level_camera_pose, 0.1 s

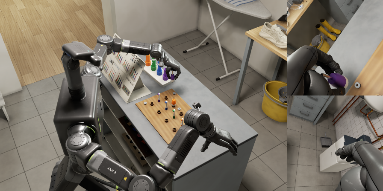R 271 1009 763, 0 100 0, 100 0 4, 96, tips 15 -12 123, 21 106 124, 4 106 125, -13 107 122, -28 104 102. L 151 1237 1500, 0 100 0, -100 0 -7, 19, tips 15 -26 124, 24 -61 126, 7 -60 125, -9 -40 57, -22 -41 52. Base. Camera 1398, -2 68 73, 100 3 0
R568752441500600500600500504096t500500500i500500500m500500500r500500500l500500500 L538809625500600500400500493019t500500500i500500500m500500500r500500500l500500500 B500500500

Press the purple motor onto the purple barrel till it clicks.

L535806638500600500400500493004t502484496i498509497m499507497r499499499
